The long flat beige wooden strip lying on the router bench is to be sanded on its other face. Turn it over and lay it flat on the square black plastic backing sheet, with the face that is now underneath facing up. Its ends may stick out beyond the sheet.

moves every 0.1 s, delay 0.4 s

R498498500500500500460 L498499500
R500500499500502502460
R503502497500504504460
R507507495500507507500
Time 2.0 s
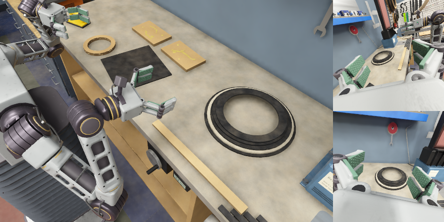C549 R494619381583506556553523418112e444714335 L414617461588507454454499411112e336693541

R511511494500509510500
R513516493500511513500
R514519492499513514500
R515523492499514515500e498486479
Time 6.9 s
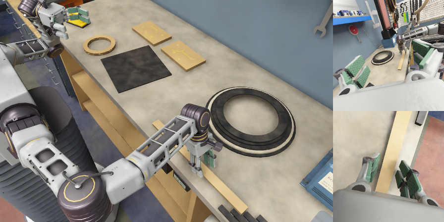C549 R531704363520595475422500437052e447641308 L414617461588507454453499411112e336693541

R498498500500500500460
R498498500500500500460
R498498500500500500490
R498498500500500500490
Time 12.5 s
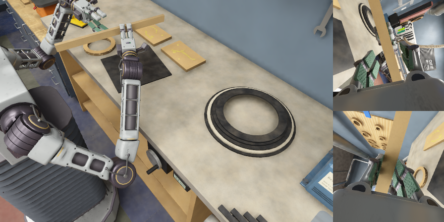C549 R452644497482483597491598515034e449718364 L423641505574516435508402485065e319710537

hold
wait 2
L508502492499500501495
L517505486499500501489
L521506482
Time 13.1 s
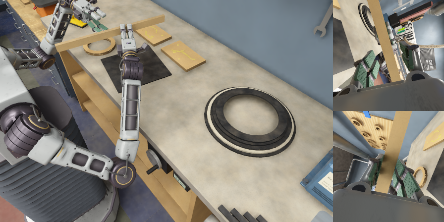C549 R453645497483484597491598515034e449718364 L423640505574516435508402485065e319710537

L519506482500500501496
L513503486
R499498499 L507501492
L502499497
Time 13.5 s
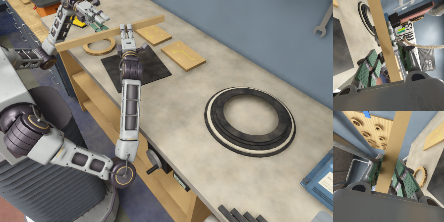C549 R453645497483484597491598515034e449718364 L430643499574517434509401486052e323710536

hold
hold
L499499499500500500460
L499499499500500500460
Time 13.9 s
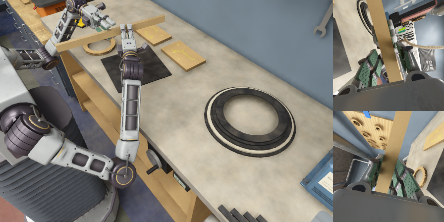C549 R453645497482484597491598515034e449718364 L433644496574517434510402486051e325710535

L499499499500500500460
L498499499500500500465
hold
hold
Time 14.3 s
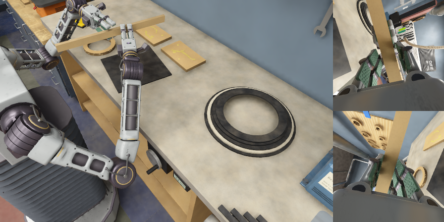C549 R453645497483484597491598515034e449718364 L433644496574517434510402486035e325710535

L499498499
hold
hold
R499498499500500500523
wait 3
